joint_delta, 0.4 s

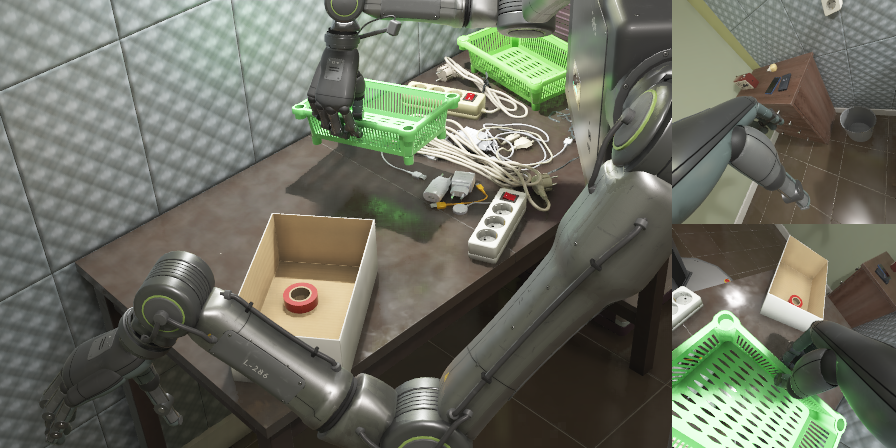R joints 8 51 91 69 -91 -63, 475 -555 179, -14 -27 -95, 35 88 -31, 0, tips 19 48 148, 26 64 149, 5 62 148, -14 59 144, -33 61 130. L joints 33 13 97 10 -91 10, 728 265 286, 0 0 -100, -100 0 0, 114, tips 18 13 147, 25 -124 148, 5 -124 149, -15 -125 145, -33 -123 122. Torso joints 892. Camera 327 1128 1251, 10 -79 -61, -100 -6 -8

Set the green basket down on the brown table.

R484440414375572409501t500527488i498482492m500496498r500499499l501499500
